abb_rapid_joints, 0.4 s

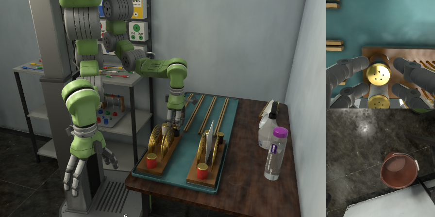R joints 70 -31 82 65 114 155 -18, 202 -536 155, 0 0 -100, 48 88 0, 126, tips 18 -74 147, 18 74 147, -18 74 147, -18 -74 147. L joints -41 -16 72 47 134 128 -105, 397 -80 85, 0 0 -100, -17 -98 0, 28, tips 18 22 147, 18 -22 147, -18 -22 147, -18 22 146. Torso joints 659. Base. Camera 511 -1138 698, -14 88 -45, 99 16 -1
T_ROB_R: MoveAbsJ [70.2,-30.8,81.8,64.6,113.8,155.1,-17.7], vmax, fine, tool0;
T_ROB_R: g_MoveTo 126.1;
T_ROB_R: Set_thumb [18.4,-73.8,146.7];
T_ROB_R: Set_index [18.4,73.7,146.7];
T_ROB_R: Set_middle [-18.4,73.7,146.7];
T_ROB_R: Set_ring [-18.4,-73.7,146.7];
T_ROB_L: MoveAbsJ [-41.2,-16.2,71.9,47.1,134.1,128.4,-104.8], vmax, fine, tool0;
T_ROB_L: g_MoveTo 28.2;
T_ROB_L: Set_thumb [18.4,22.1,146.7];
T_ROB_L: Set_index [18.4,-22.1,146.6];
T_ROB_L: Set_middle [-18.4,-22.5,146.6];
T_ROB_L: Set_ring [-18.4,22.3,146.3];
Set_torso [658.6];
Set_base [0.0,0.0,0.0];

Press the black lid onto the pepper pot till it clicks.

T_ROB_R: MoveAbsJ [70.2,-30.9,81.8,64.6,113.8,155.1,-17.7], vmax, fine, tool0;
T_ROB_R: Set_index [18.4,73.6,146.7];
T_ROB_R: Set_middle [-18.4,73.6,146.7];
T_ROB_L: MoveAbsJ [-39.8,-12.8,71.4,44.5,133.6,129.1,-106.5], vmax, fine, tool0;
T_ROB_L: g_MoveTo 28.0;
T_ROB_L: Set_thumb [18.4,22.0,146.7];
T_ROB_L: Set_index [18.4,-21.2,146.6];
T_ROB_L: Set_middle [-18.4,-23.0,146.7];
T_ROB_L: Set_ring [-18.4,22.4,146.8];
